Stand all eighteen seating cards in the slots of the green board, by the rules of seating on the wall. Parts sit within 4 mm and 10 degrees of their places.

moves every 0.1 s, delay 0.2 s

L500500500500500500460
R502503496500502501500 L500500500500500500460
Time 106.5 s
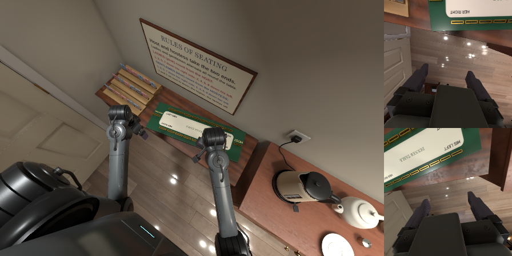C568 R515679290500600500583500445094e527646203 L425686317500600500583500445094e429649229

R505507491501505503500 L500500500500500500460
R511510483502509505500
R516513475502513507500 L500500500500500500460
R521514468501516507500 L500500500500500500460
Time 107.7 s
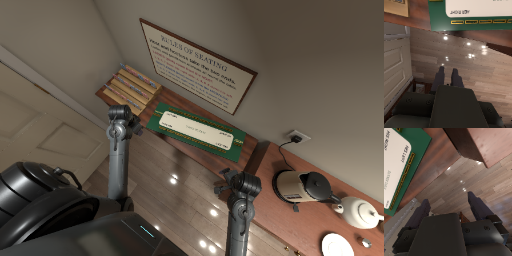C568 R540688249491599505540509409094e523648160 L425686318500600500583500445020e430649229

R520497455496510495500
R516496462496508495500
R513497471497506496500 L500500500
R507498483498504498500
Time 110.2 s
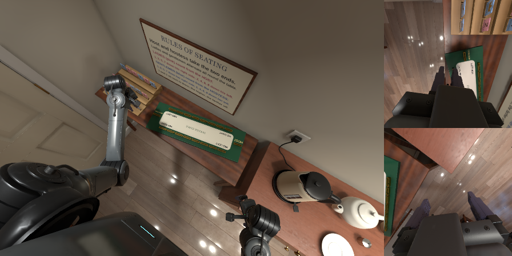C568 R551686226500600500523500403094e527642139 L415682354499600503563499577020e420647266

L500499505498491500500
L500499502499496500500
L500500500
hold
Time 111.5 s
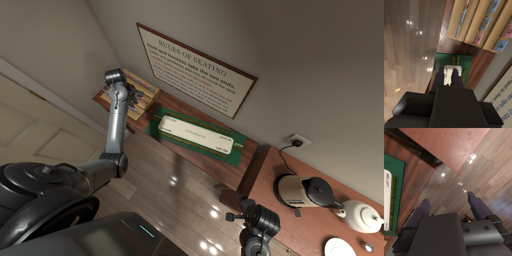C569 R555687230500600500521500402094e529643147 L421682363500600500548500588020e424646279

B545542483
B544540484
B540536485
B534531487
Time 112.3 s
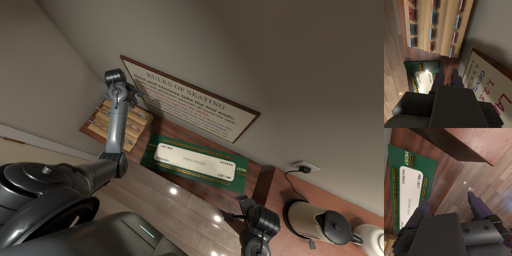C568 R556686228500600500522500402094e531642142 L421681360500600500548500588020e425646273

hold
hold
hold
hold
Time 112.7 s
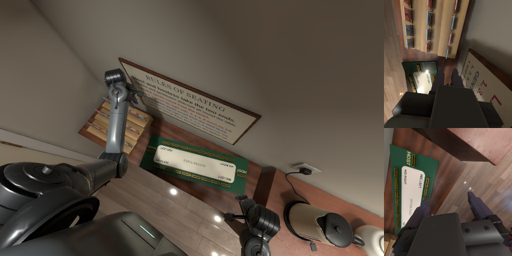C569 R556689225500600500524500403094e533645139 L420685356500600500546501589020e424649268

hold
R500501500 L500501500
R500506500e500506500 L500506500e500506500
R500514500e500514500 L500514500e500514500
R500520500e500520500 L500520500e500520500
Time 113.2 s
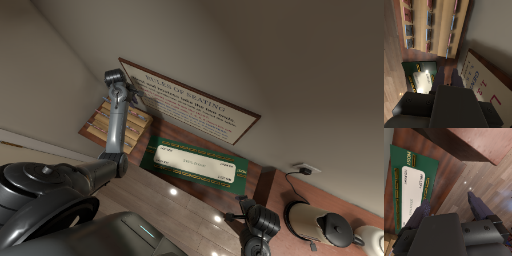C569 R556690226500600500524500403094e533646139 L419685356500600500546500589020e424650268

R500525500e499521500 L500525500e501521499
R500524500e499520500 L500524500e501521499
R500522500e499520500 L500522499e500520499
R500520500e500520500 L500520500e500520500
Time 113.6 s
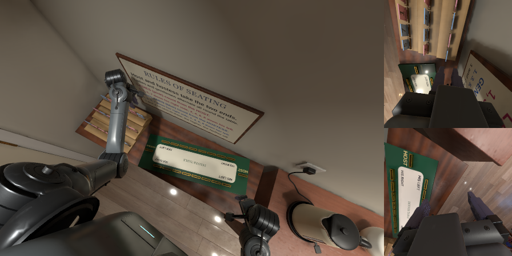C568 R555691227500600500523500403094e531646140 L419686357500600500546500589020e424650269

R500520500e500520500 L500520500e500520500
R500519500e500520500 L500519500e500520500
R500518500e500520500 L500519500e500520500
R500518500e501520500 L500518500e500520501
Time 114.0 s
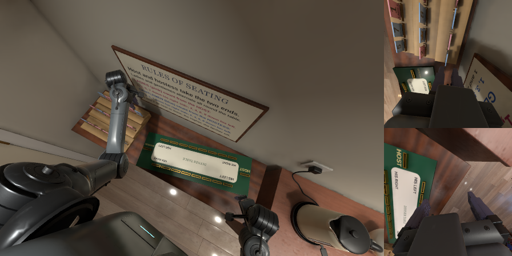C569 R561689226500600500523500403094e537645140 L426685357500600500547500588020e430648269

R500514500e502520500 L501514500e498520501
R500507500e502513500 Le498512501
hold
L499500501
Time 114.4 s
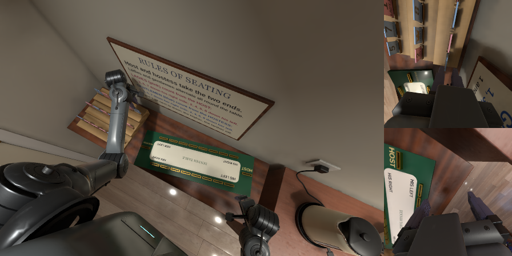C568 R553688228500600500522500402094e528645142 L419684361500600500548500588020e422648273

hold
hold
L496500493
L492501484
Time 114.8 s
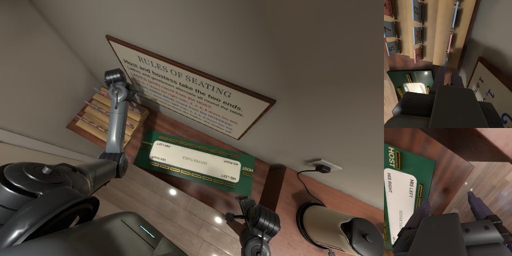C568 R553690228500600500524500403094e530646142 L417686359500600500546500589020e421650271

L486505473
L481509464
L478511458
L477512456
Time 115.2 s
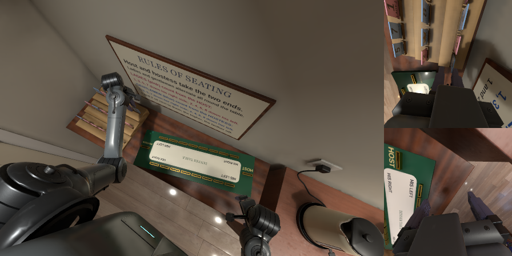C568 R553690228500600500523500403094e530646142 L412687350500600500546500589020e420652261

L476513456
L477513457
L478512459
L480511463500499500500
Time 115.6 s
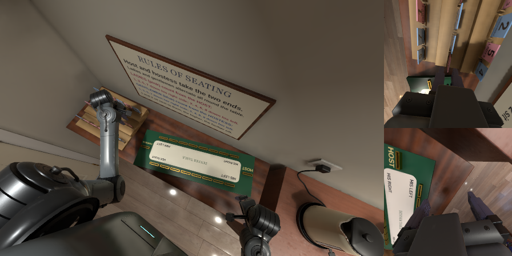C568 R553690228500600500523500403094e530646142 L402692331500600500546500589020e422654243

L485508472
L491505483
L496503493
L499501498
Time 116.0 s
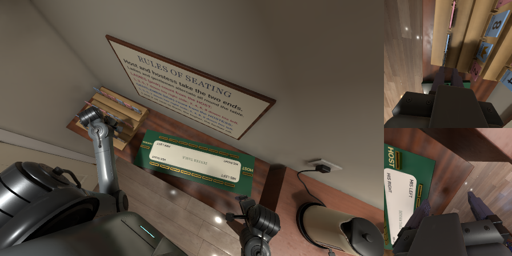C568 R553690228500600500523500403094e530646142 L394696316500600500545500589020e427653233

hold
L500500500
L500502500
L500510500
L500518501
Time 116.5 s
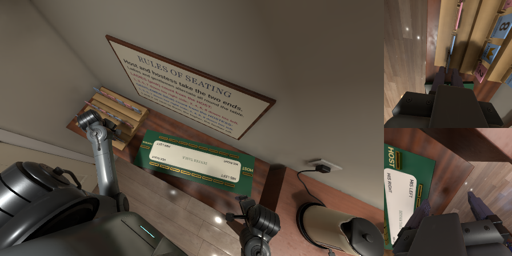C568 R553690228500600500523500403094e530646142 L394697315500600500545500589020e427653233

L500522501
L500522500500501500500
L500517500
L500511500
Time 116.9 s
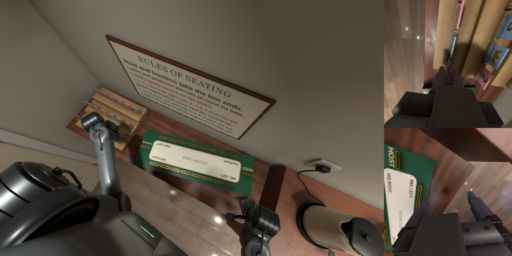C568 R553690228500600500523500403094e530646142 L394704315500600500546500589020e430654234

hold
hold
L500500500500500500480
hold
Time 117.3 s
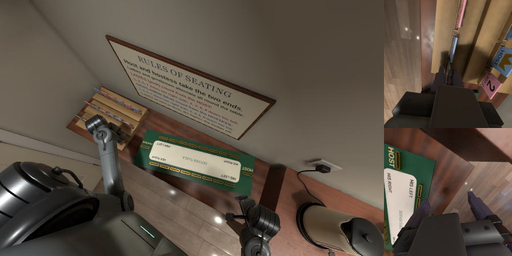C568 R553690228500600500524500403094e530646142 L394708315500600500546500589020e431654234

hold
hold
hold
hold
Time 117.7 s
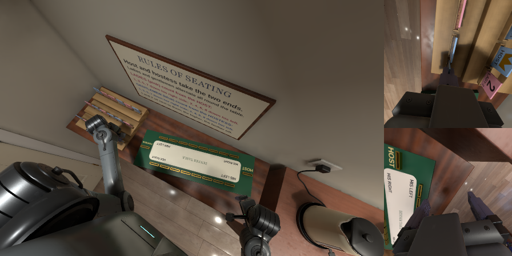C568 R553690228500600500523500403094e530646142 L394709315500600500546500589002e431654234

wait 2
L500491500
L501481500
L506471498
L515466496500499500500
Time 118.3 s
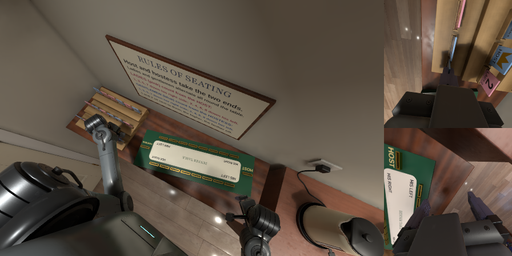C568 R553690228500600500524500403094e530646142 L394704315500600500546500589002e430654233

L530470493500498500500
L542480489500497500500
L549491486500497499500
L552499485500498499500
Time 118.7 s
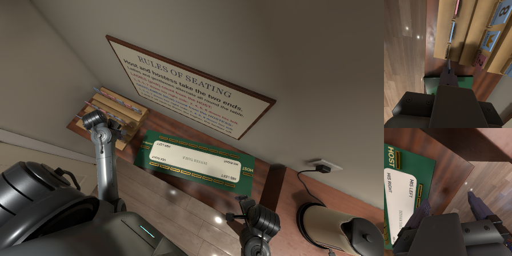C568 R553690228500600500523500403094e530646142 L406692312499600500544500590002e425652226

L552503485500498499500
L551504484500497499500
L551504482500497499500
L551504481500497500500
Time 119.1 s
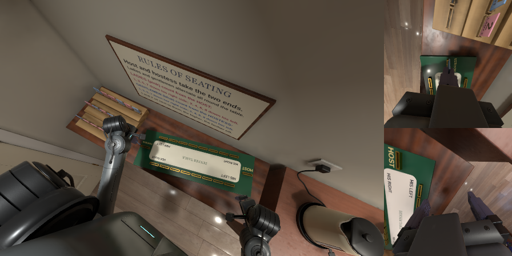C568 R553690228500600500524500403094e530646142 L428692306500600500540500592002e419649217

L551504480500497500500
L550505480500497499500
L550505479500497499500
L550504477500497499500
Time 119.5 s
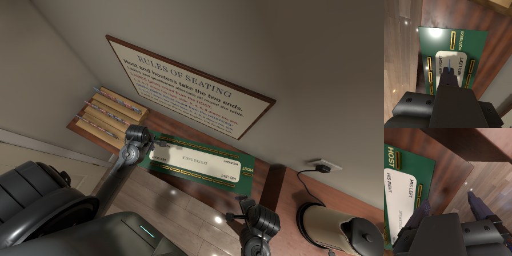C568 R553690228500600500524500403094e530646142 L451694297499600500536500593002e407647218

L549504476500498499500
L548504476499498499500
L548504475499497499500
L548504474500497500500e512508526
